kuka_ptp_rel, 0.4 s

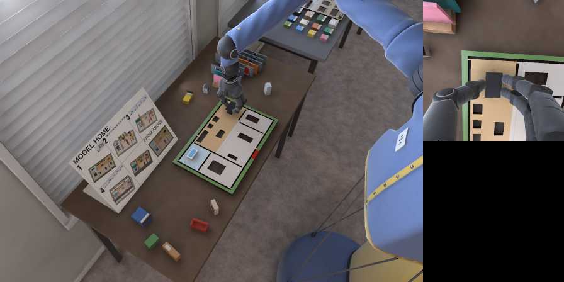R joints 96 53 -123 100 -67 -2 -28, 700 -449 61, -6 -7 -100, -96 28 4, 29, tips 0 -26 176, 15 25 178, -15 25 178. Torso joints 801. Base. Camera 526 592 1285, 14 -55 -82, -97 -26 1

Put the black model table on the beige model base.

PTP_REL {A1 -0.86, A2 0.72, A3 0.44, A4 -0.15, A5 1.71, A6 0.30, A7 -0.90}
GRIP(13.7)
SET_base({forward 0.0, left -0.1, turn_left -0.05})
